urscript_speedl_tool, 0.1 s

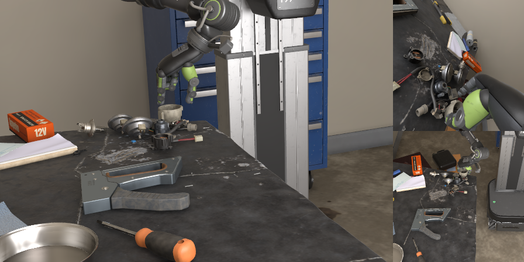R -67 360 1420, -2 99 17, -100 -1 -9, 31, tips 16 18 113, 17 82 113, 6 50 71, -12 46 64, -25 44 58. Camera 429, -2 30 96, 100 5 0

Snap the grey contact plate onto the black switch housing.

speedl(in_tool([0.009, -0.025, 0.049, 0.04, -0.13, -0.04]), a=5)
rq_move(160)
set_thumb([0.000, 0.000, 0.000])
set_index([0.000, 0.000, 0.000])
set_middle([0.000, 0.000, 0.000])
set_ring([0.000, 0.000, 0.000])
set_little([0.000, 0.000, 0.000])
